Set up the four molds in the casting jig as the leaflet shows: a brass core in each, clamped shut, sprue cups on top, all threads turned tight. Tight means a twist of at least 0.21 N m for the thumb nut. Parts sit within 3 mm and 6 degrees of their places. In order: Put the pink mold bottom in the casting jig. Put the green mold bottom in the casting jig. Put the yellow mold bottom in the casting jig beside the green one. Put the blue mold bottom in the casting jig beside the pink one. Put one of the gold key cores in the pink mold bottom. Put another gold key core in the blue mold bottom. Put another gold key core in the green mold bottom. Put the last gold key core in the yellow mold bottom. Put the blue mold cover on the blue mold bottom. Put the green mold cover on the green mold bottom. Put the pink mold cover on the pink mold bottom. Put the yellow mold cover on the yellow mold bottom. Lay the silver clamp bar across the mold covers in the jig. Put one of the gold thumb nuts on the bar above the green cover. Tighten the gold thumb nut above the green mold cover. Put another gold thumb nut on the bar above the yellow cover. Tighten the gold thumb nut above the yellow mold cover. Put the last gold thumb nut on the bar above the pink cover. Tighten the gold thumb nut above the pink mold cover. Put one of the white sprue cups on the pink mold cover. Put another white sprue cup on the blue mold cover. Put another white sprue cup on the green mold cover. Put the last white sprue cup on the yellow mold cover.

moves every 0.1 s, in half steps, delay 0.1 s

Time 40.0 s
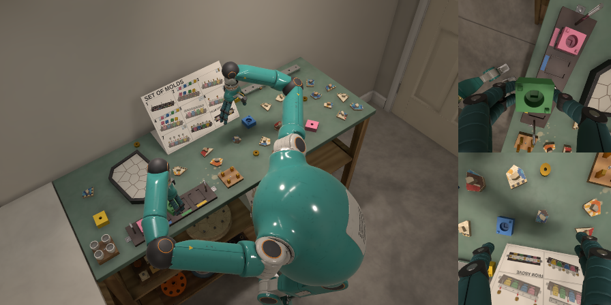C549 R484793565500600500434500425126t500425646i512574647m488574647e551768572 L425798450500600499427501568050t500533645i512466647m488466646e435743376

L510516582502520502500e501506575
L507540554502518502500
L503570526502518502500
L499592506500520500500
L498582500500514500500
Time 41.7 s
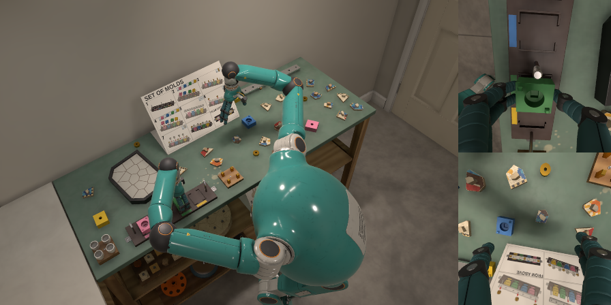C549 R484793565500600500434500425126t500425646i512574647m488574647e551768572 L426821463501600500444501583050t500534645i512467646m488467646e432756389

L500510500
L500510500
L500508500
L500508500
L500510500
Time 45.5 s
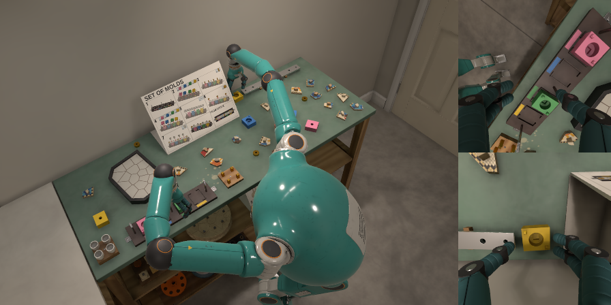C549 R487817631500600500419500441060t500460646i512537646m488537646e528756569 L428806444500600500409500541068t500543645i512458647m488458647e435744370

hold
R498506500
R494518501
R494528501500498500500
R496534499
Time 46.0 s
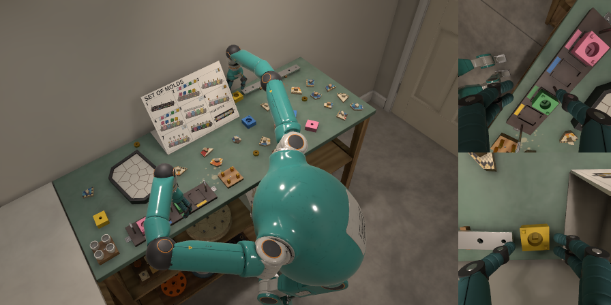C549 R486819632500600500420500441061t500460646i512538646m488538646e526757569 L428806444500600500409500541068t500543645i512458647m488458647e435744370

R498534498
R500532500
R500522502
hold
R500502500
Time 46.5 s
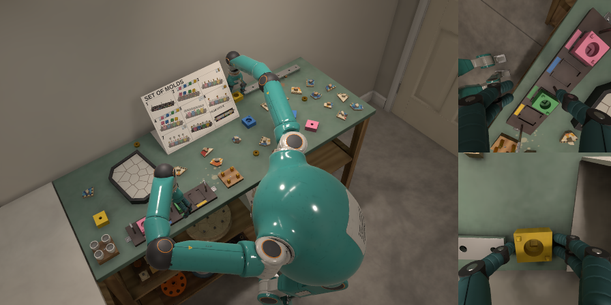C549 R485827631500600500420500440060t500461645i512538646m488538646e525758569 L428806444500600500409500541068t500543645i512458647m488458647e435744370

Rt500499500
Rt500501500i500499500m500499500
Rt500509500i500491500m500491500
Rt500512500i500488500m500488500
Rt500508500i500492500m500492500
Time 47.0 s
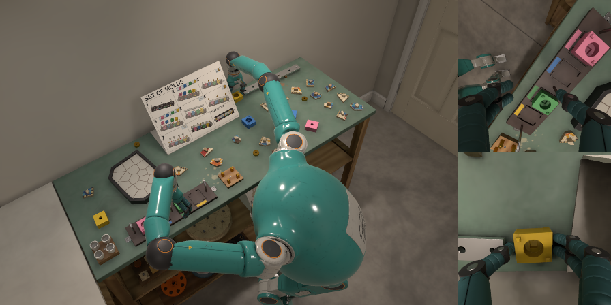C549 R485827631500600500420500440053t500465646i512535647m488535647e525758569 L428806444500600500409500541068t500543645i512458647m488458647e435744370

Rt500509498i500494499m500494499
Rt500520494i500487497m500487497
Rt500527491i500481495m500481495
hold
Rt500527491i500477494m500477494
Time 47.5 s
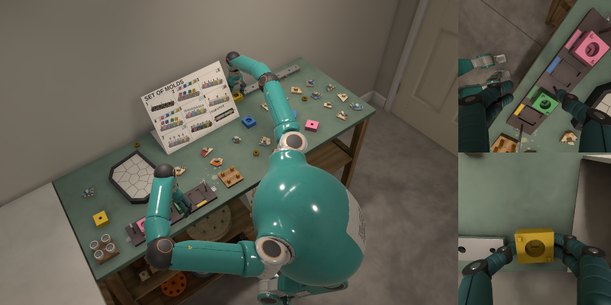C549 R485827631500600500420500440050t500467645i512534647m488534647e525758569 L428806444500600500409500541068t500543645i512458647m488458647e435744370

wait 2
R502478500500502500500
R506454499500506500500
R525448491500522500500
R547454482500534498500
R565472467498512498500
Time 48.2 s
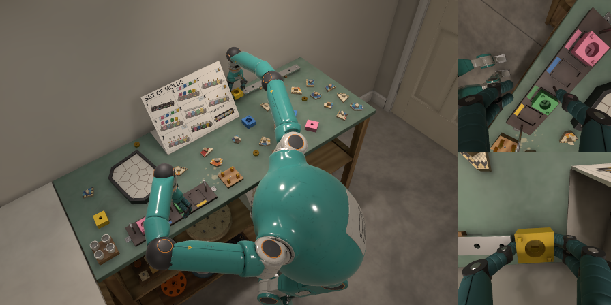C549 R489818630500600500413500450050t500467645i512534647m488534647e537758571 L427806444500600500409500541068t500543645i512458647m488458647e435744370

R572488451500480500500e629544503
R557494428502458500500
R532494404502448500500
R504498387500446500500
R485502381498450498500
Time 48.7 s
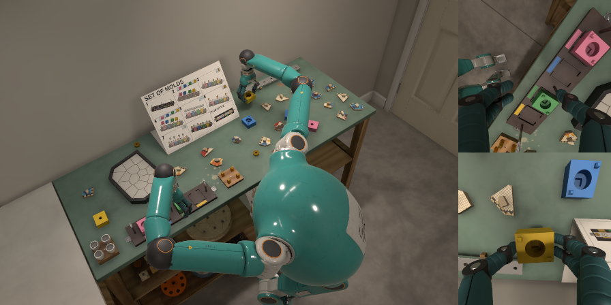C549 R502815610499600501430500428050t500467645i512534647m488534647e566768569 L428806444500600500409500541068t500543645i512458647m488458647e435744370

R468502382498456498500
R459502386498464498500
R449502388498470498500
R442502391496476499500
R438502394496480499500e447470510
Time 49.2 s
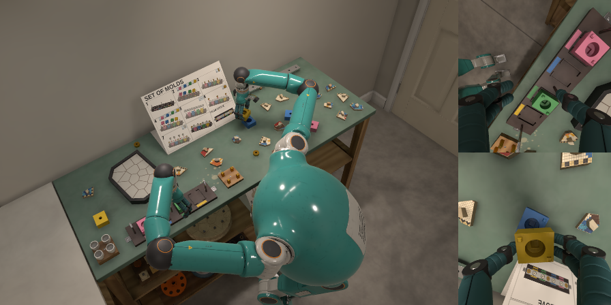C549 R491815579499600502459501409050t500467645i512534647m488534647e564768569 L428806444500600500409500541068t500543645i512458647m488458647e435744370

R438502394498482498500
R436500394498484498500
R434500395498484500500
R437500396498484500500
R437500396498486500500
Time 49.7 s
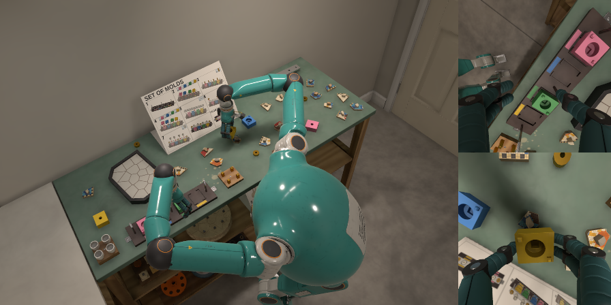C549 R474815550500600501474501403050t500467645i512534647m488534647e543758571 L428806444500600500409500541068t500543645i512458647m488458647e435744370

R437500396498486500500
R437500396498484500500
R437500396498484500500
R437500398498484500500
R437498396498484502500e399472444
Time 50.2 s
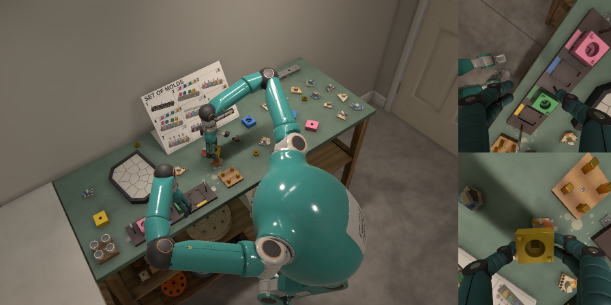C549 R456815521501600500489500401050t500467645i512534647m488534647e514745561 L428806444500600500409500541068t500543645i512458647m488458647e435744370

R437498396500482502500e403484442
R446500401500474500500e410490438
R453500405498466500500e422494438
R464500421498466500500e437526461
R482498459498478502500e462554495
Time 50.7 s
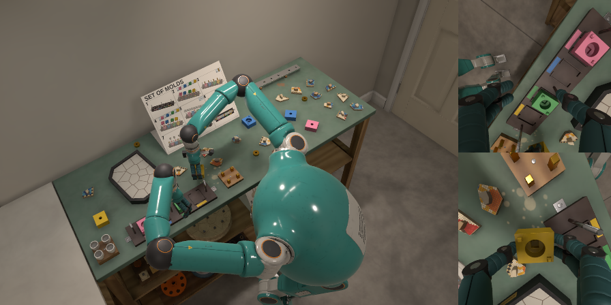C549 R441815493501600500513500401050t500467645i512534647m488534647e491744546 L428806444500600500409500541068t500543645i512458647m488458647e435744370

hold
hold
R502500500500500500500
hold
R500500500
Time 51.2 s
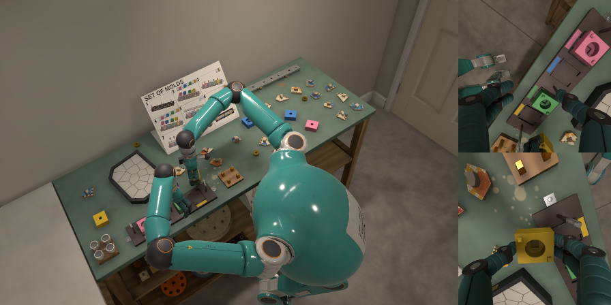C549 R440815490500600500520500402050t500467645i512534647m488534647e489749547 L428806444500600500409500541068t500543645i512458647m488458647e435744370

hold
hold
R500500502
R503500504 B500500502
R506500509500502500500 B500500505
R507498513500504500500 B500500508
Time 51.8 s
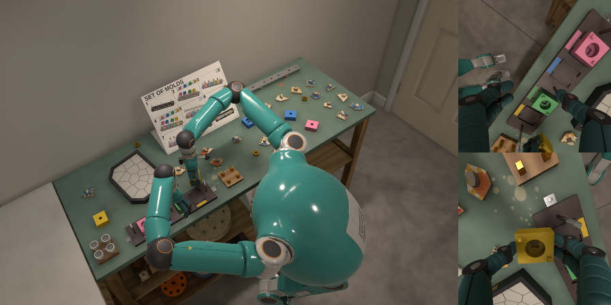C549 R440815490500600500520500402050t500467645i512534647m488534647e489749547 L427806443500600500408500540068t500543645i512458647m488458647e436744369

R509498516500504500500 B500500511
R512500520500506500500 B500500514
R515500524500508500500 B500500516
R515500526500508500500 B500500518
R518500529500508500500 B500500519
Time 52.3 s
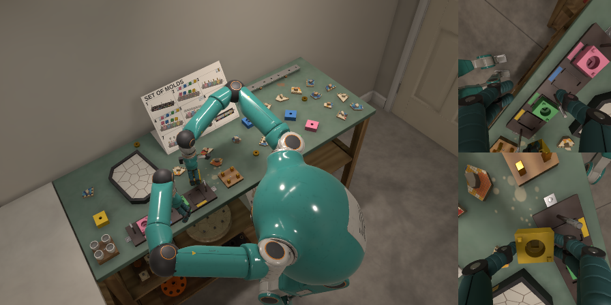C549 R440815491500600500519500402050t500467645i512534647m488534647e488748548 L427806437500600500406500535068t500543645i512458647m488458647e439744363

R518500531500508500500 B500500520
R518500531500508500500e525510526 B500500522
R518498531502508500500e525508526 B500500522
R521500533502510498500 B500500522
R521500533500510500500 B500500522
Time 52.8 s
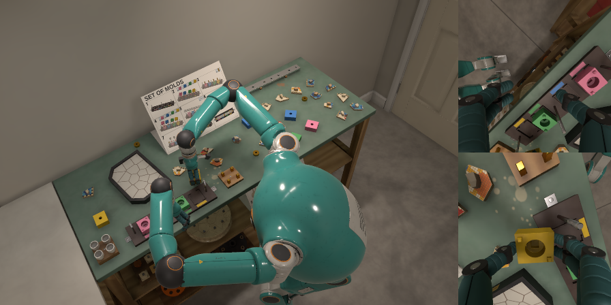C549 R440815491500600500519500402050t500467645i512534647m488534647e485749551 L427806427500600500404500527068t500543645i512458647m488458647e445744354

R518500531500508500500 B500500521
R516500529500508500500 B500500520
R516500527500508500500 B500500519
R515500524500506500500 B500500517
R514500522500506500500 B500500514
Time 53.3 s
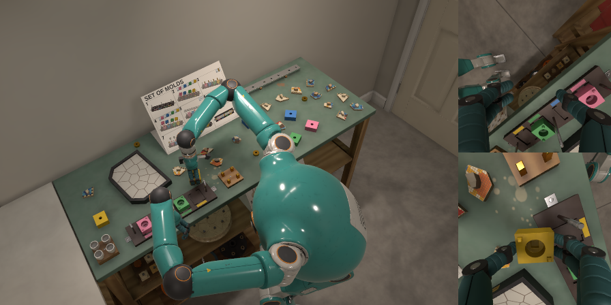C549 R440815491500600500519500402050t500467645i512534647m488534647e484750552 L427806418500600500402500520068t500543645i512458647m488458647e451744347

R512500518 B500500512
R507500515500504500500 B500500510
R504500509 B500500507
R503498505 B500500504
hold
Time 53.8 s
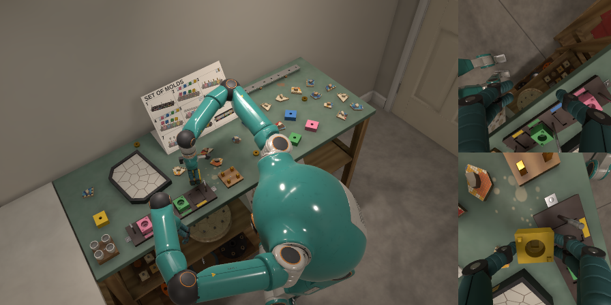C549 R440815491500600500519500402050t500467645i512534647m488534647e483750553 L428806414500600500401500517068t500543645i512458647m488458647e454744344

hold
R487498484
R475498468500496500500
R481498455500482500500
R495500446500466500500
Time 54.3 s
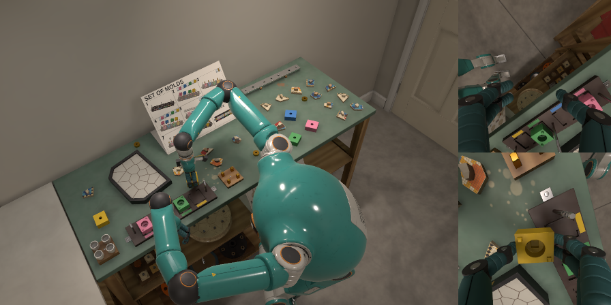C549 R437815485500600500525500403050t500467645i512534647m488534647e478749548 L428806414500600500401500517068t500543645i512458647m488458647e454744344

R515504442500456500500
R528508447500456500500
R526520464500466500500e480506482
R515528481500480500500e486512493
R505520493
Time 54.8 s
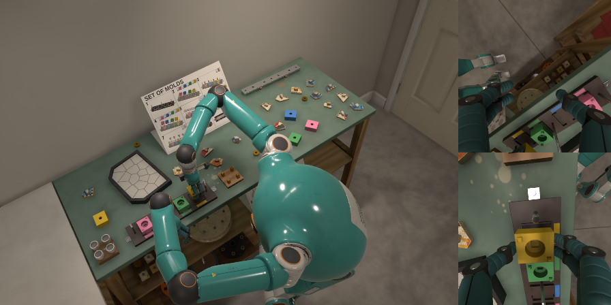C549 R442819473500600500556500417050t500467645i512534647m488534647e471749542 L428806414500600500401500517068t500543645i512458647m488458647e454744344

hold
hold
hold
R500502500
R500506500498500498500
R502508500497498496500
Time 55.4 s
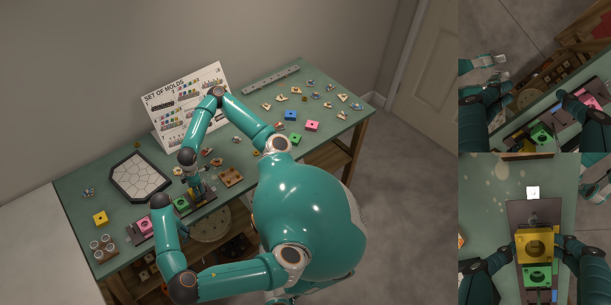C549 R442820473500600499556499417050t500467645i512534647m488534647e471750542 L428806414500600500401500517068t500543645i512458647m488458647e454744344

R500510500
R500510500500500498500
R500510500e502490498
R500510500
R500508498
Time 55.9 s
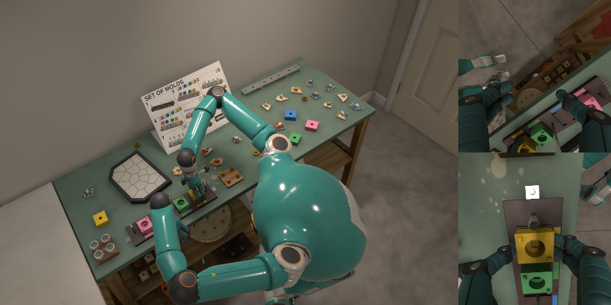C549 R442823473502600499556498417050t500467645i512534647m488534647e471749541 L428806414500600500401500517068t500543645i512458647m488458647e454744344

R500508498
R500508500
R500508500
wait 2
R500504502t500520495i500483496m500483496
R500502502t500507499i500494499m500494499
Rt500499500i500501500m500501500
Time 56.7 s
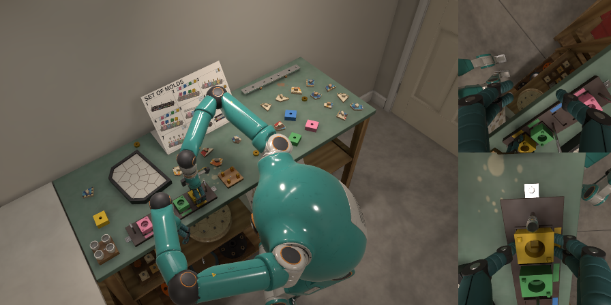C549 R442824473502600499556498418052t500465645i512535647m488535647e470749541 L428806414500600500401500517068t500543645i512458647m488458647e454744344

Rt500498500i500502500m500502500
Rt500497500i500503500m500503500
Rt500496500i500504500m500504500
Rt500492500i500507500m500507500
Rt500494500i500505500m500505500
hold
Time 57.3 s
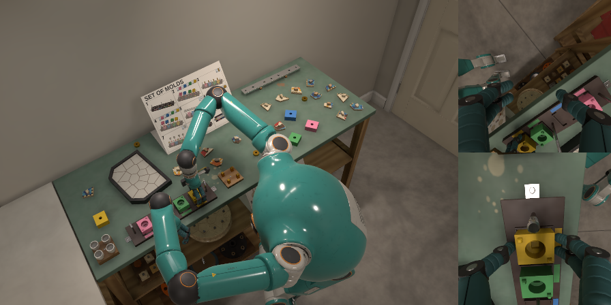C549 R442825473502600499556498417066t500458645i512541647m488541647e470749541 L428806414500600500401500517068t500543645i512458647m488458647e454744344

hold
R500478500
R500450500
R503424504
R506410511
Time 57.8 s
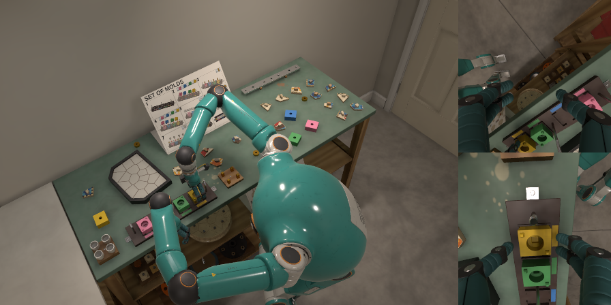C549 R442815473502600499556498417067t500457645i512542647m488542647e473746542 L428806414500600500401500517068t500543645i512458647m488458647e454744344

R517424533e534492528
R528448560
R541478586
R549498602502500502500
R552510608
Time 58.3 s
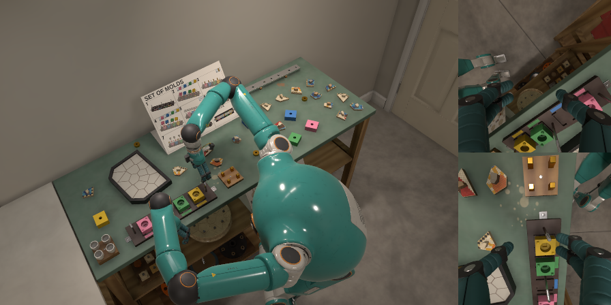C549 R451803492501600499556499417067t500457645i512542647m488542647e490748556 L428806414500600500401500517068t500543645i512458647m488458647e454744344

R552512608
R551512604502500500500
R548510597e607540536
R538508578
R527506554
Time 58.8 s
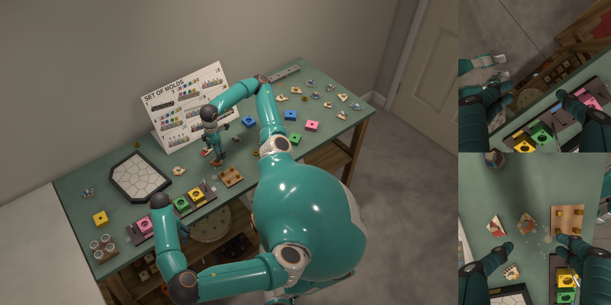C549 R464806519500600499556499417067t500457645i512542647m488542647e520760568 L428806414500600500401500517068t500543645i512458647m488458647e454744344

R511504526
hold
R500500500
hold
B500500499
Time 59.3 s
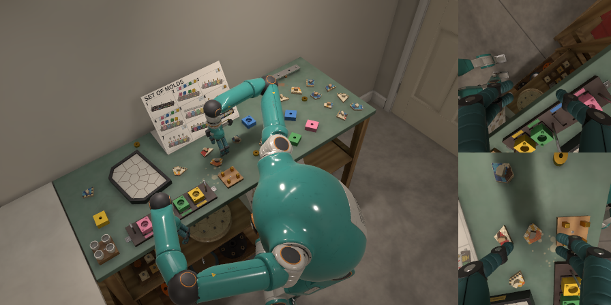C549 R466806522500600500557500418067t500457645i512542647m488542647e523761569 L428806414500600500401500517068t500543645i512458647m488458647e454744344

B497498491
B492494476
B487490459
B482487445
B480485438
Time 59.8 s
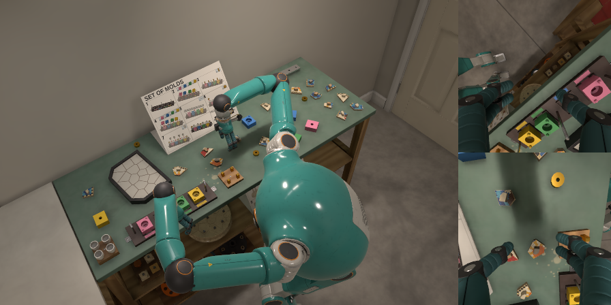C549 R482806535500600500547500412067t500457645i512542647m488542647e544761574 L432806432500600500404500528068t500543645i512458647m488458647e450744359

B479484436
B480486439
B483488447
B487491460
B493494477
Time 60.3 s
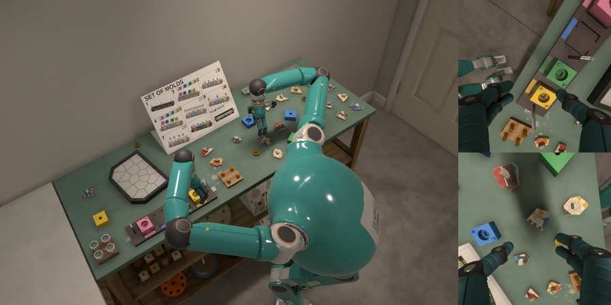C549 R516806553500600500527500404067t500457645i512542647m488542647e585761579 L445806463500600500412500548068t500543645i512458647m488458647e447744388

B497497490
B498496487
B495491472
B491485455
B487481443
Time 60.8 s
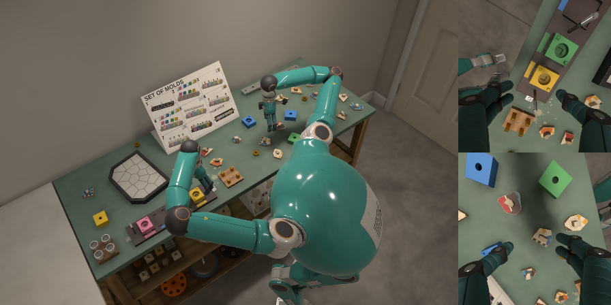C549 R530806560500600500518500402067t500457645i512542647m488542647e602761579 L451806477500600500417500556068t500543645i512458647m488458647e446744403

B486479437
B486478436
B487480440
B490484450
B493488463
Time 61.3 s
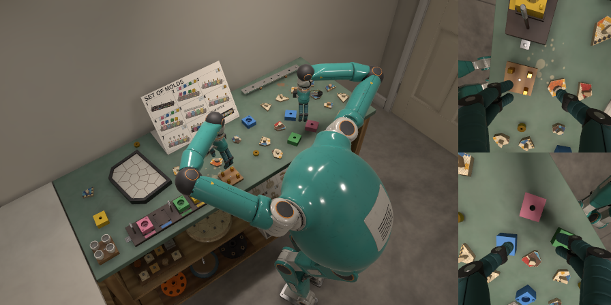C549 R569806572500600500495500400067t500457645i512542647m488542647e643761574 L473806510500600500432500573068t500543645i512458647m488458647e451744438

B496494481
B499497491
B500494484
B499487468
B497481452
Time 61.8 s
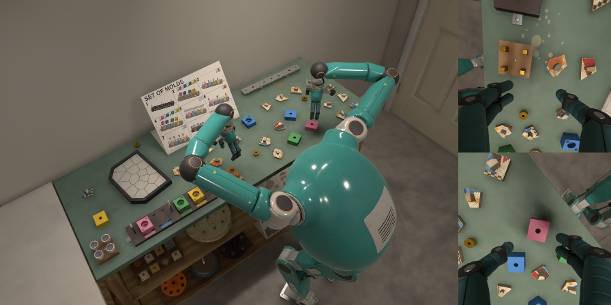C549 R582806574500600500486500401067t500457645i512542647m488542647e656761571 L481806520500600500438500579068t500543645i512458647m488458647e454744451

B496476441
B496474435
B496475436
B496477443
B497482454
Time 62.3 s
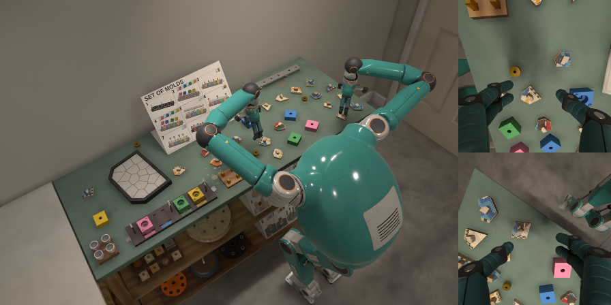C549 R621806579500600500464500407067t500457645i512542647m488542647e692761558 L511806550500600500458500591068t500543645i512458647m488458647e468744489

B498488468
B500494485
hold
hold
hold
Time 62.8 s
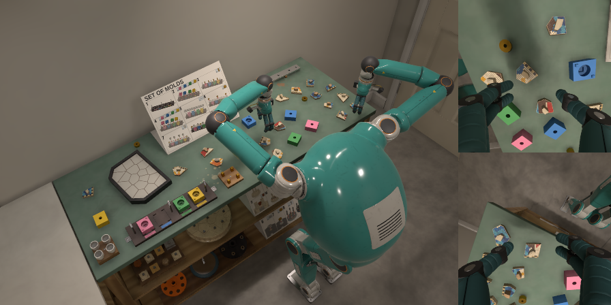C549 R631806579500600500458500409067t500457645i512542647m488542647e700761554 L519806556500600500464500593068t500543645i512458647m488458647e472744498

hold
hold
hold
hold
L489506516500496500500t500501500i500499500m500499500
L476514535500492500500
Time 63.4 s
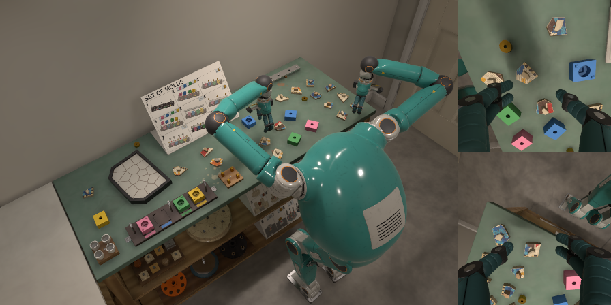C549 R631806579500600500458500409067t500457645i512542647m488542647e700761554 L518806557500600500463500593068t500543645i512458647m488458647e472744498

L465524558500488500500
L452530577500484500500
L447534584500482500500
L449534581500482500500
L459524563502486502500
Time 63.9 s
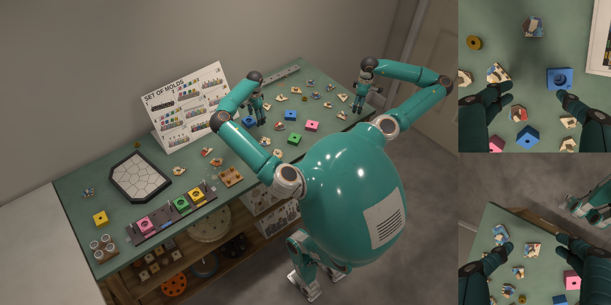C549 R631806579500600500458500409067t500457645i512542647m488542647e700761554 L507814575500600499451501587069t500544645i512457647m488457647e478753508

L470516545502490502500
L486508521502494502500
L495504507
hold
L500500500500500500500
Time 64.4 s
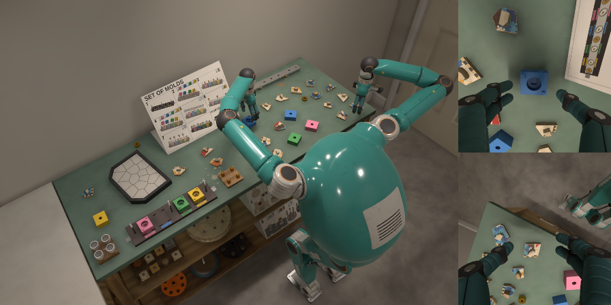C549 R631806579500600500458500409067t500457645i512542647m488542647e700761554 L501817584500600500445500583069t500544645i512457647m488457647e481755511

hold
L502502500
L502512498
L500524498
L500534498500498500500
L500540500
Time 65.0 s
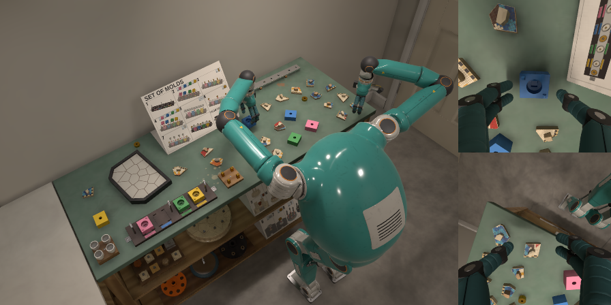C549 R631806579500600500458500409067t500457645i512542647m488542647e700761554 L502822583500600500444500583069t500544645i512457647m488457647e480757512

L500538500
L500530500
L500516500
L500506500
hold
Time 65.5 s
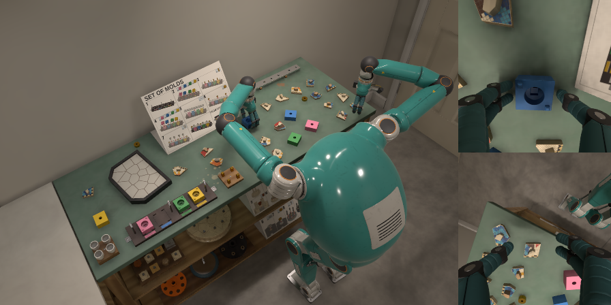C549 R631806579500600500458500409067t500457645i512542647m488542647e700761554 L502828583500600500444500583069t500544645i512457647m488457647e480761512

hold
Lt500496500i500504500m500504500
Lt500488500i500512500m500512500
Lt500488500m500512500
Lt500488500i500512500m500512500
Lt500497499i500503499m500502499
Lt500486497i500510498m500509498
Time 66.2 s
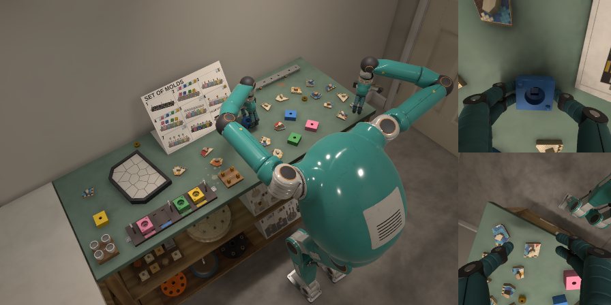C549 R631806579500600500458500409067t500457645i512542647m488542647e700761554 L502828583500600500444500583052t500536646i512466647m488466647e480761512

Lt500476493i500517496m500517496
Lt500473491i500519495m500519495
Lt500473492i500522495m500522495
Lt500473492
Lt500474492
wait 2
L500476500
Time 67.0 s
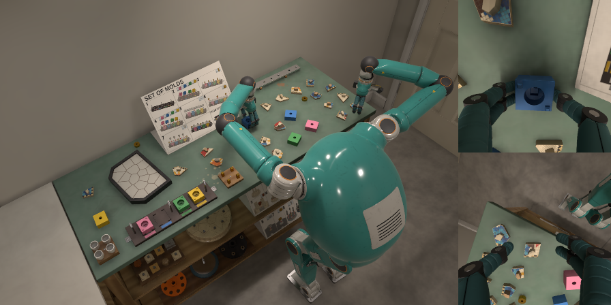C549 R631806579500600500458500409067t500457645i512542647m488542647e700761554 L502828583500600500444500583050t500533645i512466647m488466646e480761512

L499452496
L488440482
L475446464e472462461
L453460436e449466437
L438476412e435476417
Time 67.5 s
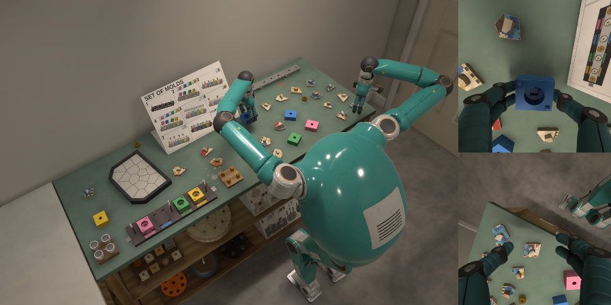C549 R631806579500600500458500409067t500457645i512542647m488542647e700761554 L498816577500600500444499583050t500533645i512466647m488466646e473752503

L430486402e432486403
L429488398e439490396
L427484398e448490392
L427486398e459494394
L429486398e468494390
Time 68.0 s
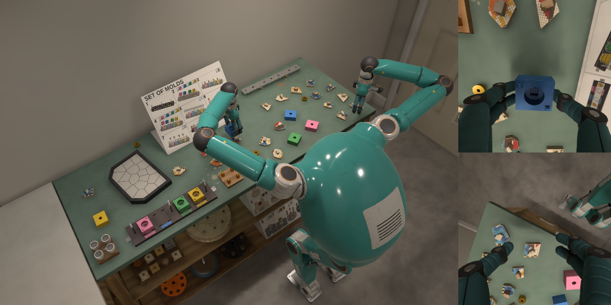C549 R631806579500600500458500409067t500457645i512542647m488542647e700761553 L478811550500600501444499583050t500533645i512466647m488466646e457749474

L429488398
L427486398
L429486400
L430486402
L427486400
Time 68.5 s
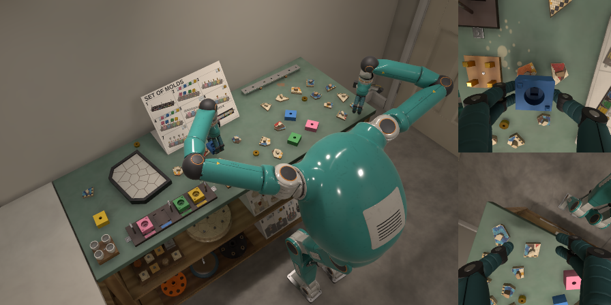C549 R631806579500600500458500409067t500457645i512542647m488542647e700761554 L458807522500600500444499583050t500533645i512466647m488466646e453750444

L429486398
L429486398
L429486400
L430486402
L427486400
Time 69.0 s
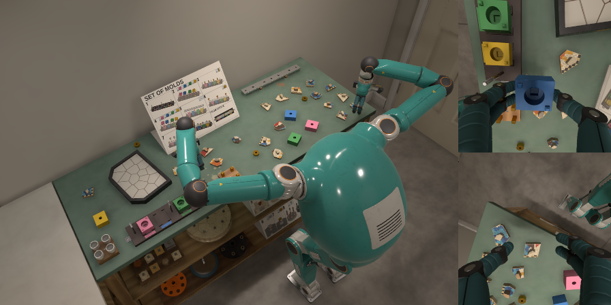C549 R631806579500600500458500409067t500457645i512542647m488542647e700761554 L437804494500600500444500583050t500533645i512466647m488466646e459752420

L427486398
L427484400500500500500
L430486402e517510464
L430486402
L432490405
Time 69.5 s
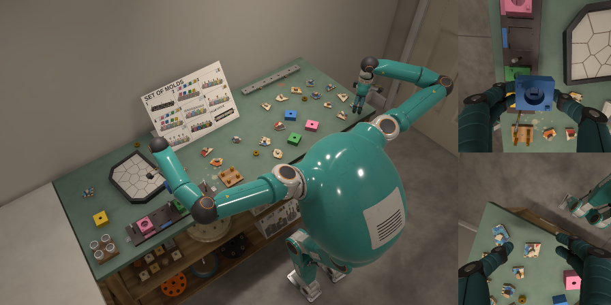C549 R631806579500600500458500409067t500457645i512542647m488542647e700761553 L417799466500600501444500583050t500533645i512466647m488466646e464754408

L446510423
L464532450
L480566473
L495590493
L500584500
